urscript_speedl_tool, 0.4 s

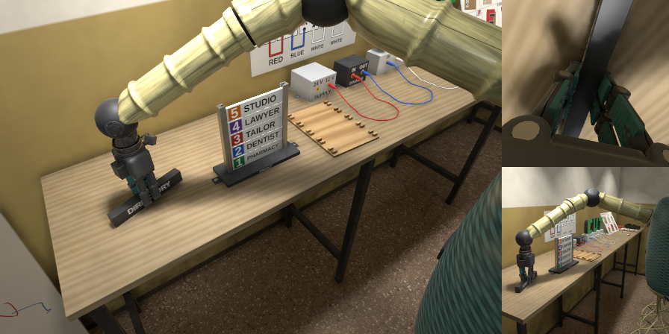R -303 586 577, 0 100 0, 77 0 -64, 24. Base. Camera 613, -3 66 75, 100 5 0

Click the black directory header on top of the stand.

speedl(in_tool([0.001, -0.002, -0.049, 0.09, -0.04, 0.02]), a=5)
rq_move(254)
set_base([0.000, 0.000, 0.000])
